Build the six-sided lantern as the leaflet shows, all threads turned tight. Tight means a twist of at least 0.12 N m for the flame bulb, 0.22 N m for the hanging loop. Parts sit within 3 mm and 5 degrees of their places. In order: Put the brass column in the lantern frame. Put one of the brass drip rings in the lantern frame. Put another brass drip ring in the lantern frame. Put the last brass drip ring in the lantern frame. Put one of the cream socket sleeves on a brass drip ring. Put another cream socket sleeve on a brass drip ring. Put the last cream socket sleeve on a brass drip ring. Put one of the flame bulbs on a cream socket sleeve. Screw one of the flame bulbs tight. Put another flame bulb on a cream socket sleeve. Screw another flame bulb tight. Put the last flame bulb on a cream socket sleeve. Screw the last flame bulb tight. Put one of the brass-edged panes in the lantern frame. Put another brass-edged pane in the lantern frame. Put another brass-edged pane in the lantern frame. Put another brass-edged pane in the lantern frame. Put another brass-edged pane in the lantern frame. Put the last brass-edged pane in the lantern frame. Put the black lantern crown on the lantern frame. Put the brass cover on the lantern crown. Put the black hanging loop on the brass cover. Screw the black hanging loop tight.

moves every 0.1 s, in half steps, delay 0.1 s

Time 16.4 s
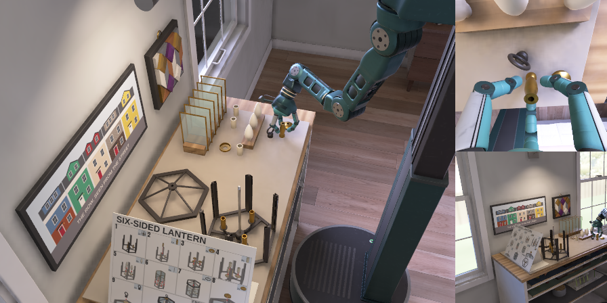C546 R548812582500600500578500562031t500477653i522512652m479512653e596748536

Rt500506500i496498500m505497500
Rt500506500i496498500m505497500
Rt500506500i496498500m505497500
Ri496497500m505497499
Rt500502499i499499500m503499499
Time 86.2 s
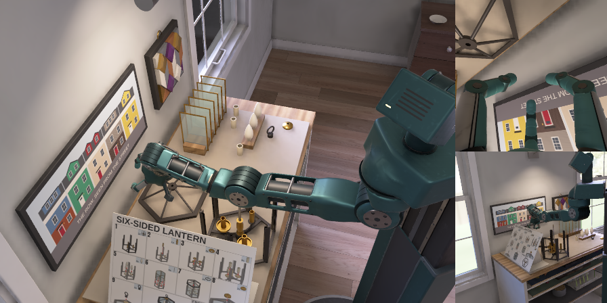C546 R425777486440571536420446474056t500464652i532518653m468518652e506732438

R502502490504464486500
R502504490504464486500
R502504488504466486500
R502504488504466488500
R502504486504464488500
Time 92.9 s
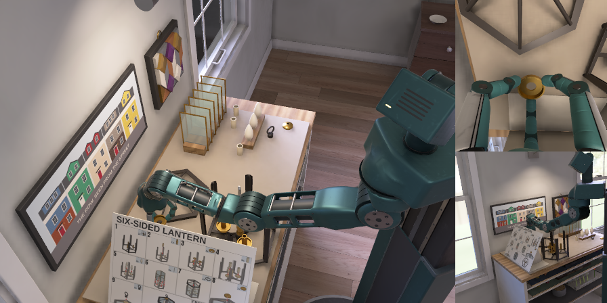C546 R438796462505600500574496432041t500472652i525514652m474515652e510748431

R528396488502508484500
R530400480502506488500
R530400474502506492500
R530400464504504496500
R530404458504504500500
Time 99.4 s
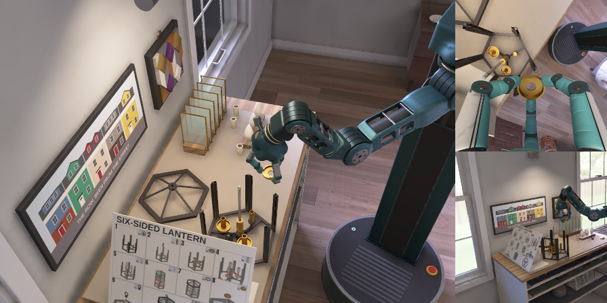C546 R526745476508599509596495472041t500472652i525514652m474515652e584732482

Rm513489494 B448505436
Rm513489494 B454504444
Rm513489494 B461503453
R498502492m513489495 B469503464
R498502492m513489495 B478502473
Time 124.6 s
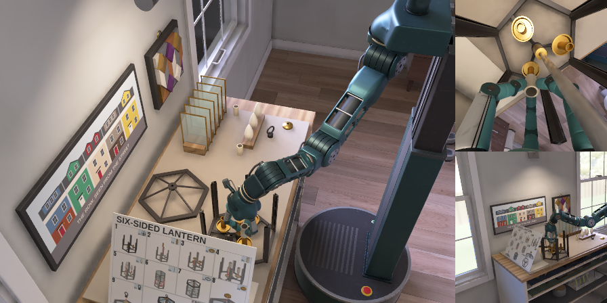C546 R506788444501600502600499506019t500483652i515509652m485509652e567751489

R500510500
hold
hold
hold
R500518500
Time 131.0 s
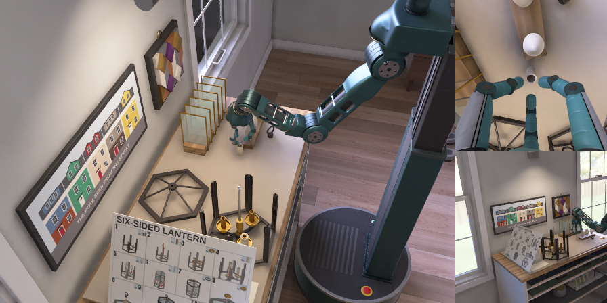C546 R504804557500600500550500414030t500476652i520512652m480512652e571778542

R500546502
R502540502
R502530500
R500522500
R498512500
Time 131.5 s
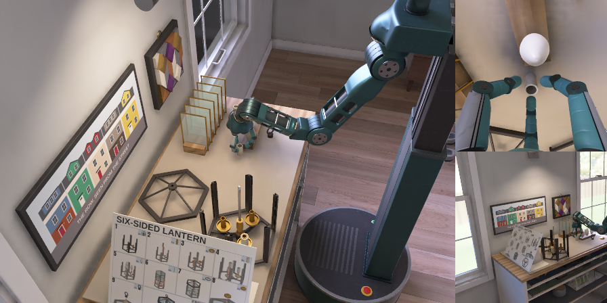C546 R505814558499600500550500414037t500473652i523513652m477513652e575781542

R500504500
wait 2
R500500500
Rt500504500i496498500m503498500
hold
Rt500504500i496498500m503498500
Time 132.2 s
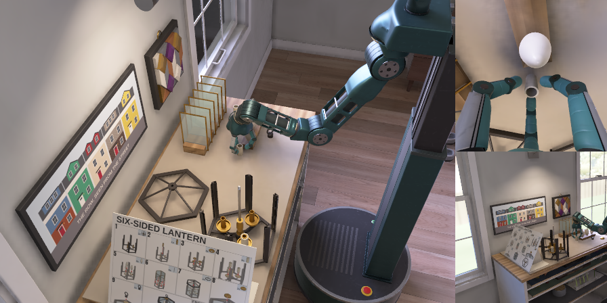C546 R505814558499600500550500414032t500476652i521512653m478512652e575781542

Rt500504500i496497500m504498500
Rt500504500i496497500
Rt500504500i496497500m503498500
Rt500504500i495497500m504498500
Rt500504500i495497500
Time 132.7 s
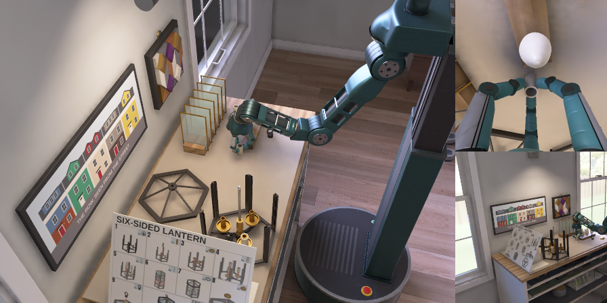C546 R505814558499600500550500414022t500481652i516509653m482510652e575781542

Rt500502500i500500499m499500500
Rt500502499i495497497m504498498
Rt500505497i491495495m509495496
Rt500508496i488493494m512493494
R500486500
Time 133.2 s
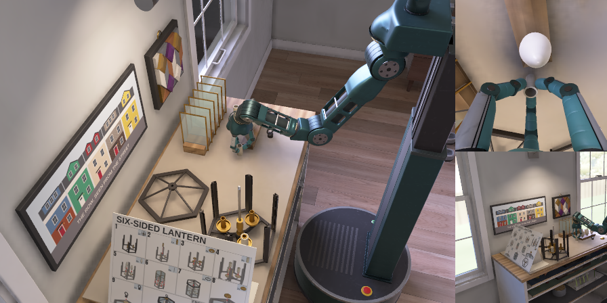C546 R505814558499600500550500414018t500483652i514508652m483510652e575781542

R500462500
R498434494500498500500m510494495
R494414484500494500500
R490412464502488498500
R484422440502478498500
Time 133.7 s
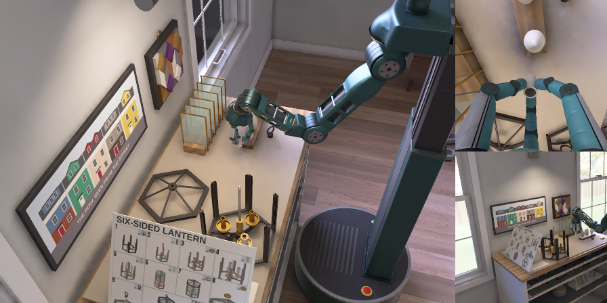C546 R503797554499600500554501416018t500483652i514508652m483510652e568776540

R482434422502472498500
R483442412500472498500
R487446408500472500500
R489450408500472502500
R493452408500472502500
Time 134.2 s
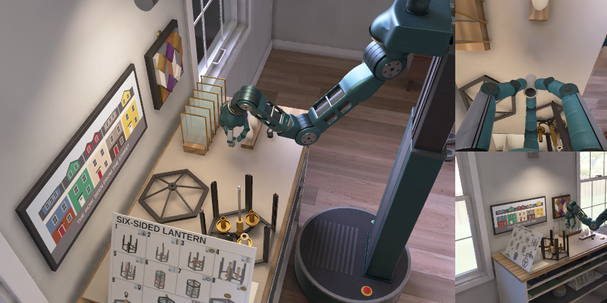C546 R499781531499600502574502433018t500483652i514508652m483510652e560768528

R495454406498470500500
R499454404498470502500
R503452406498472504500
R507452406498474504500
R509452406498472502500
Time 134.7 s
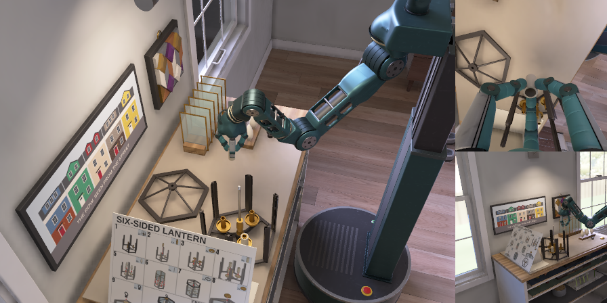C546 R498768505497600501589503455018t500483652i514508652m483510652e556760515

R515458406498472502500
R523466404498472502500
R533482404498472500500
R541502406500472498500
R545528418500472496500
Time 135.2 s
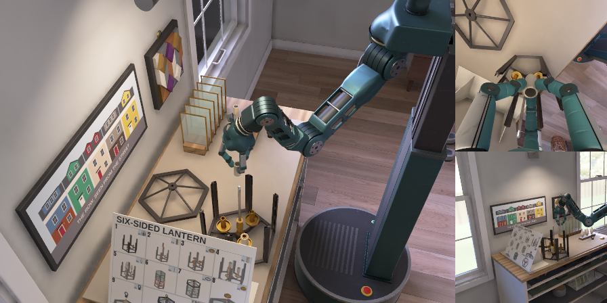C546 R506762476497600499599503483018t500483652i514508652m483510652e559754501

R548552430502476494500
R540560452502482496500
R524560472500488498500
R510550488
R504540498
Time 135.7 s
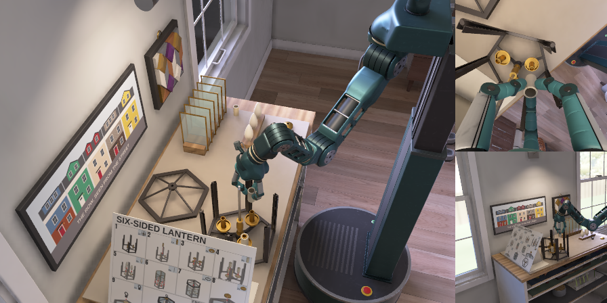C546 R513776467499600500600501495018t500483652i514508652m483510652e568761499

R500526502i490494495m510493495
hold
hold
R500500500m510493495
Rm510493495
R502510502i491494495m510493495
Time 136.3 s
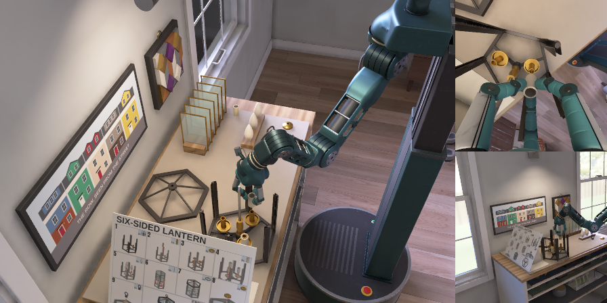C546 R513779467499600500600501495018t500483652i514508652m483510652e569763500

R502530504498500500500m510493495
R502540504m510493495
R502538502498500500500m510493495
R500528500m510493495
R500520502m510493494
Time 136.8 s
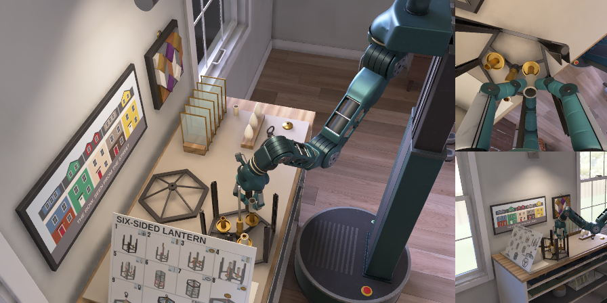C546 R513788467500600499600500495018t500483652i514508652m483510652e572768503

R500514500m510493495
R500512500m509493495
Rm509493495
R500502500m509493495
Rm509493495
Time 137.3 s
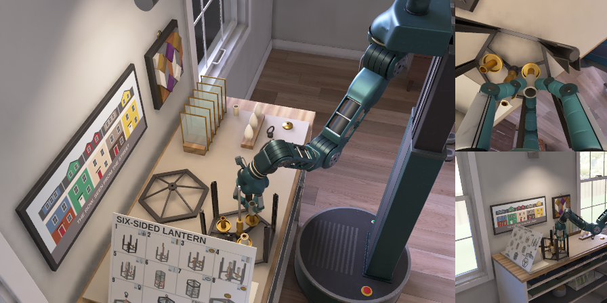C546 R513790467499600498600500495018t500483652i514508652m484509652e573769503

Rm509493495
Rm509493495
R500508500m509492495
R500526502500498502500m509492495
R500538502m509492495
R500536500m509492495
R500530500m509492495
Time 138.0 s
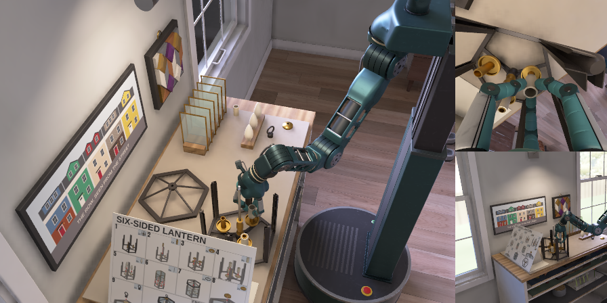C546 R513797468499600499600501496018t500483652i514508652m484509652e575771505

R500522500m509492495
R500516500m509492495
R500510500t500508496m509492495
R500506500m509492495
Rm509492495
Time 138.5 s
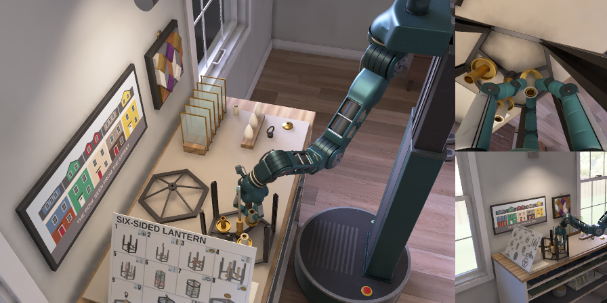C546 R513801467499600499600501496018t500483652i514508652m484509652e576773506

Rm509492495
Rm509492495
Rm509492495
Rt500504499i495497498m505496498
Rt500500501i499500500m501500500
Rt500499500i501500500m499500500
Rt500499500i501501500m499501500
Rt500498499i502501499m498501499
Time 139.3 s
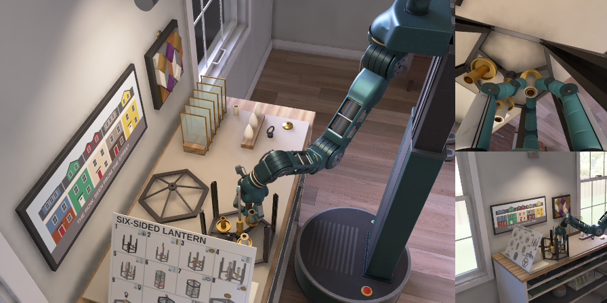C546 R513801467499600498600501496022t500481652i515509653m482511652e576772506

Rt500497499i502501499m498501499
hold
Rt500498500i504502500m499501500
R502490500m500500501
R500472500t500499501m500500501
R500450500
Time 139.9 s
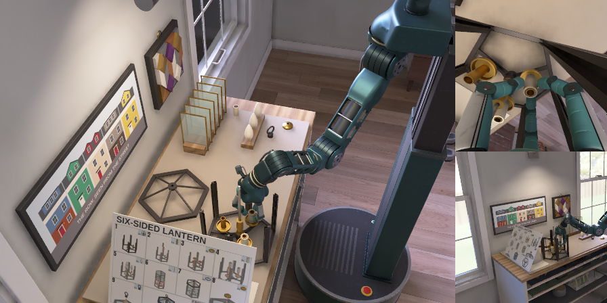C546 R513799467499600498600501496028t500478652i519511652m480512652e576772506

R500432502
R500422500
R500418500
R500420500
R500426500
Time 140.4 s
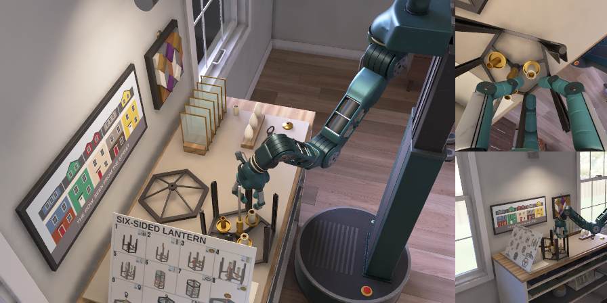C546 R513780467498600498600502496029t500477652i520511652m480511652e569764500

R500448500
R500476500
hold
hold
R490484518500504502500t500497500i503502500m497502500
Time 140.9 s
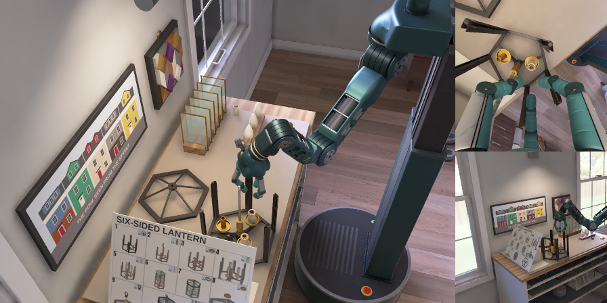C546 R513771467499600498600501496029t500477652i520511652m480511652e567760498

R476468538500508504500t500496500
R464464562500512504500
R457470584502518504500
R457482598504520502500
R461496602504520500500
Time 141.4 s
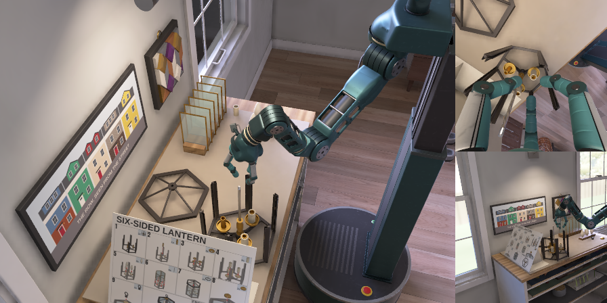C546 R505764483495600500599505485036t500473652i523513652m477513652e560758505

R467506602504522498500
R471512602506522498500
R477516602506522498500
R481518604506524498500
R485518606506524496500
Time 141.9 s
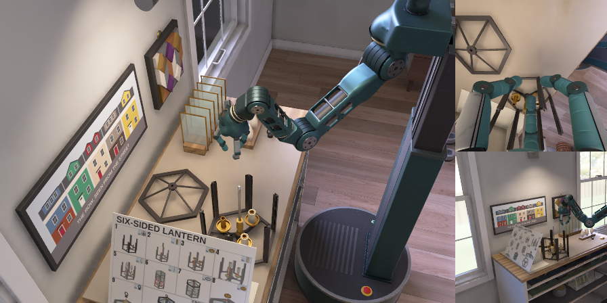C546 R498767514498600505593504463036t500473652i523513652m477513652e555760519

R489518606506524496500
R493518608504524496500
R497518606504524498500
R501516606504524498500
R505516606504524498500
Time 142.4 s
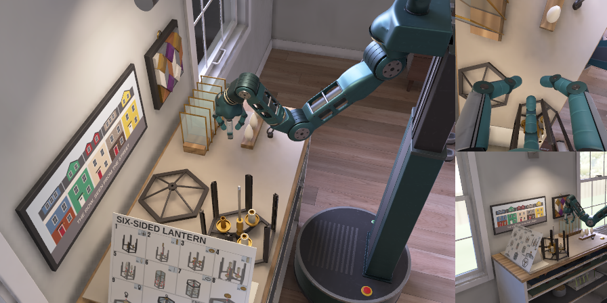C546 R497771540502600508583502445036t500473652i523513652m477513652e554763534

R509516606502524498500
R511516608502524498500
R513516606502524500500
R515518606502524502500
R517518604504524502500
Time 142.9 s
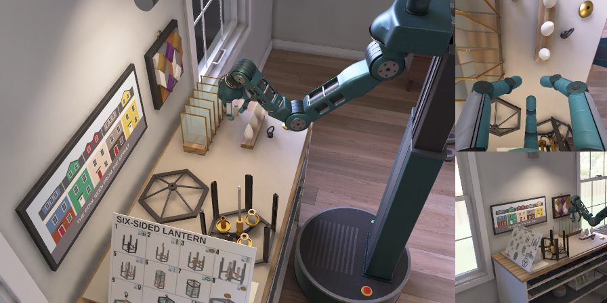C546 R501776572505600508567503426036t500473652i523513652m477513652e556766549

R519520604504524502500
R519522604502524504500
R517526604502522506500
R513532602504520508500
R507540598504516508500
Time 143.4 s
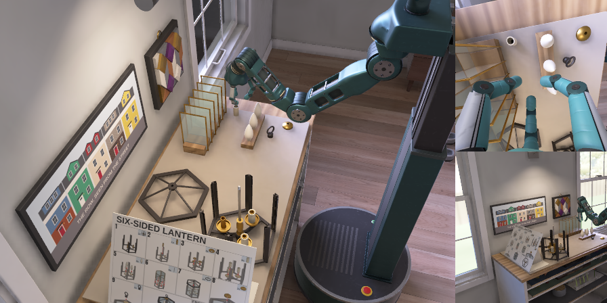C546 R506782597504599509551506414036t500473652i523513652m477513652e562768562

R493552584504510510500
R480562570502506512500
R476562546502500510500
R478556524500498508500
R484546508500498506500
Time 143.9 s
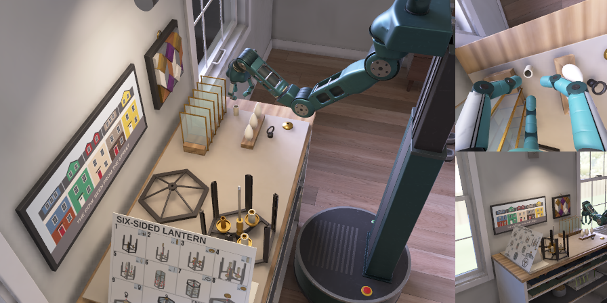C546 R502798617496599510545511411036t500473652i523513652m477513652e566770568

R492534502
R498518500
hold
hold
R500522500
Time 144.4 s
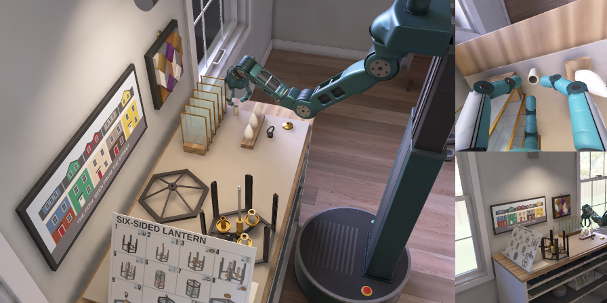C546 R501803617495599511545512412036t500473652i523513652m477513652e568771567

R502544500502498502500
R502546500
R500536500
R498524500
R500518500
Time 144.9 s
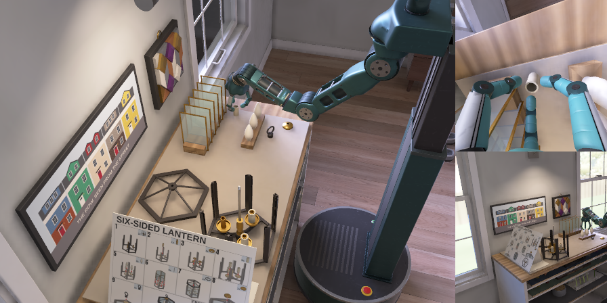C546 R502812617494599511546513412036t500473652i523513652m477513652e570773566

hold
R502504500
R500500500
hold
hold
hold
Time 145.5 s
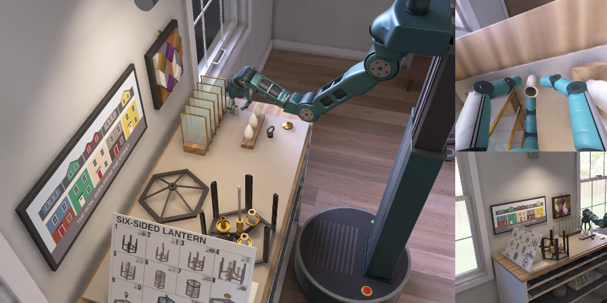C546 R502814617494599511546513412036t500473652i523513652m477513652e571774566

Rt500505500i497498500m504497500
hold
Rt500505500i497498500
Rt500505500i496498500m505497500
Rt500505500
Rt500505500i497498500m504497500
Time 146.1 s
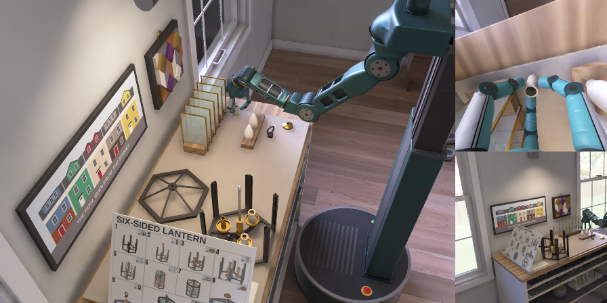C546 R501814617494599511546513412023t500481652i518511652m483510653e571774566

Rt500505500i496498500m505497500
Rt500499500m501500500
Rt500503499i497498499m504498498
Rt500507496i493496496m509495495
Rt500509496i492495495m511494494
Rt500507497i494496497m508495496
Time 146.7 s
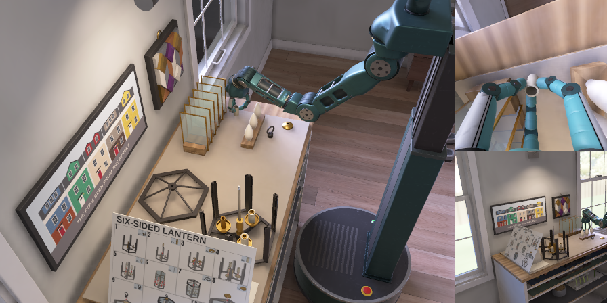C546 R501814617494599511546513412019t500483652i516509652m485509653e571774566

R500486500i494496497
R500458500
R500428500500502498500
R502406502500504498500
R502392504502510496500
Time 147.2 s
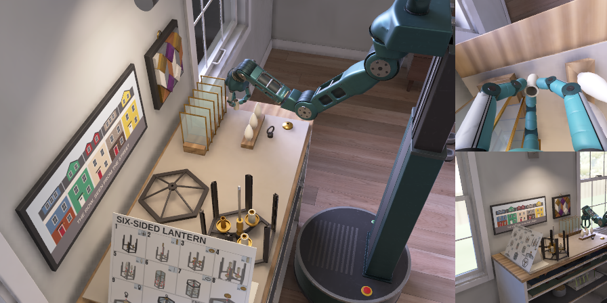C546 R502800617494599512545513411019t500483652i517510652m485509653e567770567

R506390502502516494500
R502390494500522496500t500507497i492495496m510494495
R496394482496526500500t500506497i493496496m509495495
R486404470490530506500t500507497i492495496m510494495
R474420462486532512500t500506497i493496497m508495496
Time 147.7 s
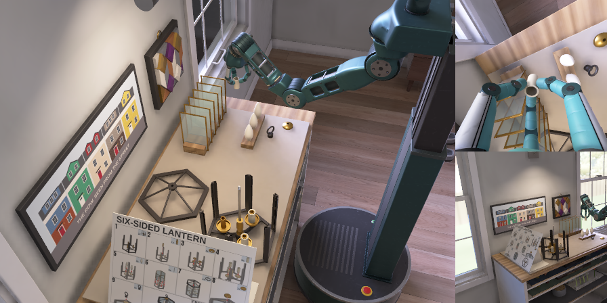C546 R501772614496599510525510404019t500483652i516509652m485509652e555757570

R462440456484530514500t500507497m509495496
R454456456484530516500
R448470456484530518500i492495496
R444478456484528520500
R442484454482528520500
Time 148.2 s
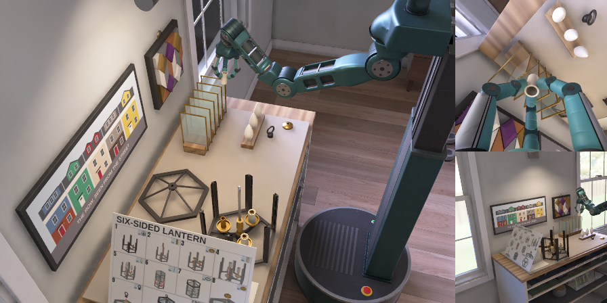C546 R488760602481598498496498400019t500483652i516510652m485509653e546745568

R440490452482528520500
R440494450482528520500t500506498i494496497m508495496
R442496446482528518500
R444498446482528518500
R444502444482528518500
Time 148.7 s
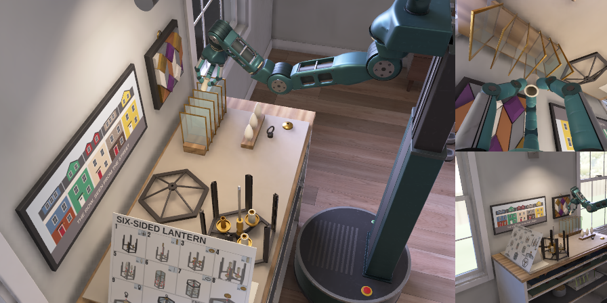C546 R471758588463592490472479406019t500483653i517510652m485509653e541738563

R446504442480528516500
R450506440478530514500
R454508436478530514500
R460512434478530512500
R464512430478530510500
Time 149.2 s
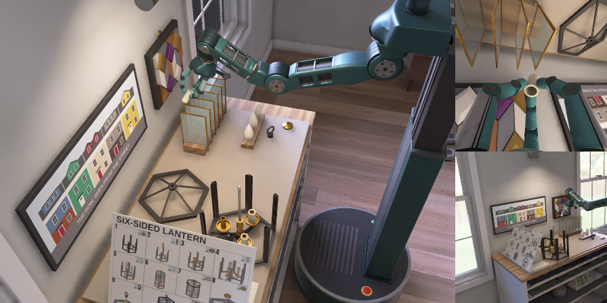C546 R457760571448584485453457423019t500483653i517510652m485509653e538733556

R468512430478530508500
R472516428478530506500
R476518428478530506500
R480518428478530504500
R486518430478532500500
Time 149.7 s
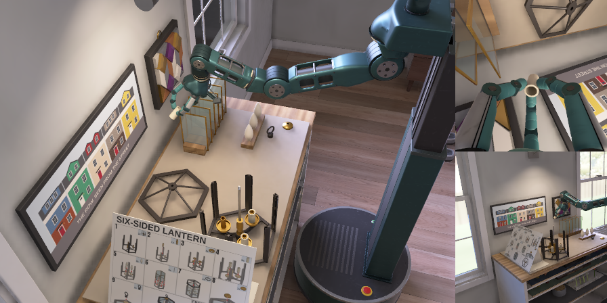C546 R449765552438577485437441449019t500483653i517510652m485509653e536731547

R490516428478532500500
R496516430480532498500
R498514446484524498500
R500506474492512498500
hold
